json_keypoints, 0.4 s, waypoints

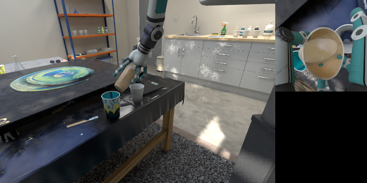R 302 -564 183, 47 -17 -87, -68 55 -48, 80, tips 0 -48 146, 89 -29 145, 28 39 146, -27 40 146, -89 -29 145. Camera 271 168 433, -1 -90 -43, -100 2 -3
{"arm": {"points": [245.8, -542.9, 286.6, 336.0, -591.2, 206.5, 267.7, -536.1, 158.6], "thumb": [0.0, -47.6, 146.1], "index": [89.4, -28.7, 145.5], "middle": [28.0, 39.3, 146.4], "ring": [-27.3, 39.8, 146.5], "little": [-88.7, -29.3, 145.2]}}

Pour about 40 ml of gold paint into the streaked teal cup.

{"arm": {"points": [235.7, -554.6, 272.1, 327.5, -592.1, 192.3, 272.8, -541.9, 151.0], "thumb": [0.0, -23.1, 138.8], "index": [89.1, -28.5, 145.6], "middle": [14.7, 19.9, 140.8], "ring": [-14.1, 20.1, 140.2], "little": [-89.1, -29.2, 144.9]}}
